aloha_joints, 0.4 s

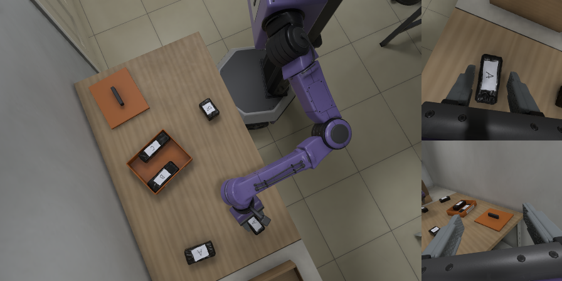R joints 140 78 35 125 21 -25 82, 497 -144 292, 45 89 -9, 89 -45 2, 94. L joints 121 123 64 101 -3 122 55, 207 744 80, -28 50 -82, 87 49 0, 51. Torso joints 707. Base. Camera 345 643 1118, -3 -18 -98, -99 12 0
[2.107, 2.152, 1.110, 1.757, -0.050, 2.127, 0.958, 0.55, 2.446, 1.364, 0.611, 2.178, 0.366, -0.439, 1.438, 1.00, 0.707, 0.000, 0.000, 0.000]

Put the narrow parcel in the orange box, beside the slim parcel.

[2.166, 2.175, 1.017, 1.706, -0.039, 2.026, 1.011, 0.55, 2.446, 1.364, 0.611, 2.178, 0.366, -0.440, 1.438, 1.00, 0.707, 0.000, 0.000, -0.001]
